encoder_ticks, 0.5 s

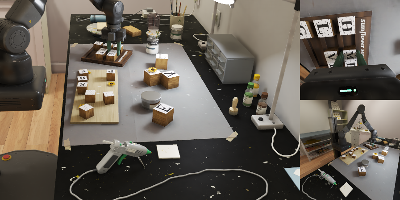R joints -41 48 87 0 44 153, 482 286 42, 0 0 -100, 93 -37 0, 37. Torso joints 416. Base. Camera 371 -1443 764, 15 86 -49, 99 -15 5
1577,2597,3043,2049,2547,3789,37,416,0,0,2048

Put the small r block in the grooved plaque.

1577,2566,3039,2048,2585,3784,52,416,0,0,2048
